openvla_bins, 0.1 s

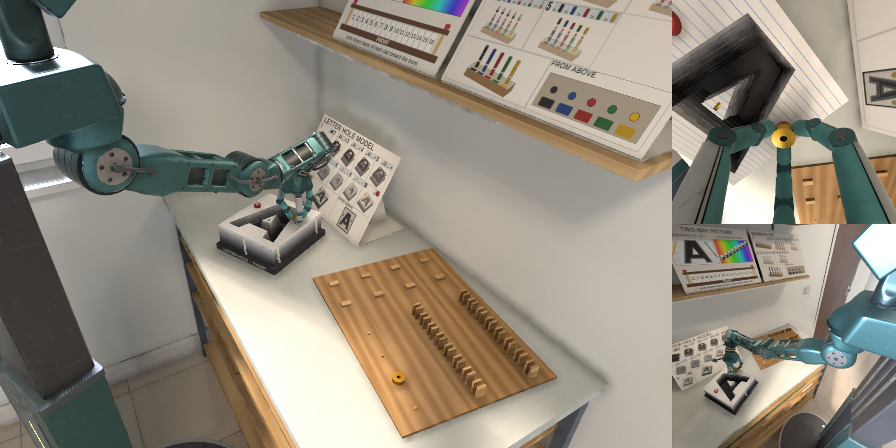R -114 -25 1421, -1 83 55, 95 17 -24, 25, tips 0 -21 153, 18 10 153, -18 10 153. Base. Camera 1713, 1 -83 -55

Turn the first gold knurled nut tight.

128 128 128 128 128 128 11 128 137 121 117 122 119 139 122 118 128 128 128
